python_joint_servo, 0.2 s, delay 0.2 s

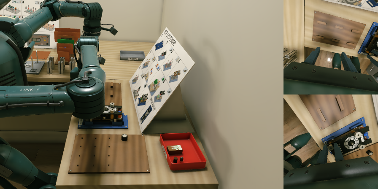R joints 92 1 -85 98 -87 95 -157, 342 82 63, -1 0 -100, 96 -27 -1, 21. L joints 119 70 -100 124 108 -99 54, 347 285 131, 0 0 -100, -2 -100 0, 68. Torso joints 282. Base. Camera 409 -849 584, 12 88 -46, 99 -9 7
right.servo_j([1.605, 0.024, -1.478, 1.714, -1.517, 1.661, -2.741])
right.gripper.move(0.021)
left.servo_j([2.069, 1.225, -1.740, 2.167, 1.879, -1.726, 0.937])
left.gripper.move(0.068)
torso.move(0.282)
base.move(0.000, 0.000, 0.000)

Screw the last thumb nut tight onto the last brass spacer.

right.servo_j([1.617, 0.028, -1.486, 1.717, -1.506, 1.647, -2.038])
right.gripper.move(0.000)
